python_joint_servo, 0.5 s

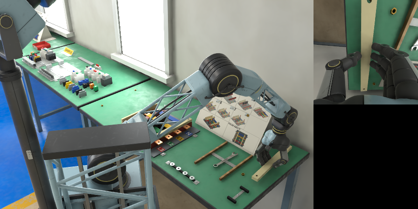R joints 88 51 17 83 -12 49 -106, 251 -743 50, 6 5 -100, 79 60 7, 24, tips 0 -24 175, 30 24 177, 0 24 177, -30 24 178. Torso joints 480. Base. Camera -882 -93 1066, 86 -9 -49, -13 -99 -4
arm.servo_j([1.530, 0.893, 0.295, 1.451, -0.215, 0.864, -1.846])
arm.gripper.move(0.024)
arm.move_thumb(0.000, -0.024, 0.175)
arm.move_index(0.030, 0.024, 0.177)
arm.move_middle(0.000, 0.024, 0.177)
arm.move_ring(-0.030, 0.024, 0.178)
torso.move(0.480)
base.move(0.000, 0.000, 0.000)

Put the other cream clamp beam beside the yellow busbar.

arm.servo_j([1.551, 0.714, 0.310, 1.638, -0.179, 0.849, -1.806])
arm.gripper.move(0.010)
arm.move_thumb(0.000, -0.003, 0.166)
arm.move_index(0.030, 0.013, 0.174)
arm.move_middle(0.000, 0.013, 0.174)
arm.move_ring(-0.030, 0.011, 0.174)
base.move(0.000, 0.000, -0.001)
